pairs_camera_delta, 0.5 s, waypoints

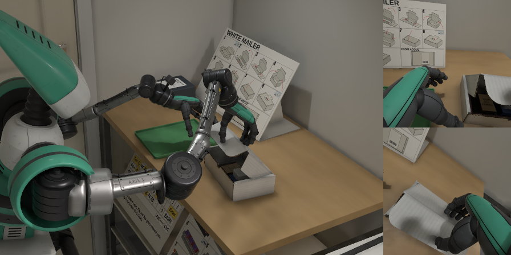R 124 33 1730, -19 89 41, 91 0 42, 52, tips 15 14 125, 21 81 125, 3 81 125, -13 80 121, -28 83 109. L 35 -2 1886, 47 88 -4, -73 36 -58, 93, tips 15 7 124, 21 -101 125, 4 -100 125, -13 -100 122, -28 -99 105. Base. Camera 1834, 2 -88 -48

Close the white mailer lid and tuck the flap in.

R: position x=-6 y=-6 z=+11 rotation rx=-0.2 ry=-0.1 rz=+0.1 grip=-1 thumb thumb_x=+0 thumb_y=+1 thumb_z=+0 middle middle_x=+1 middle_y=-1 middle_z=+1 ring ring_x=+0 ring_y=+0 ring_z=+0 little little_x=+0 little_y=+0 little_z=+0 | L: position x=+50 y=+4 z=+33 rotation rx=+8.1 ry=+23.5 rz=+22.4 grip=+1 thumb thumb_x=+0 thumb_y=+0 thumb_z=+0 index index_x=+0 index_y=+0 index_z=+0 middle middle_x=+0 middle_y=-1 middle_z=+0 ring ring_x=+0 ring_y=-2 ring_z=+0 little little_x=+0 little_y=-2 little_z=-1 | base forward=+0 left=+0 turn_left=+0.0
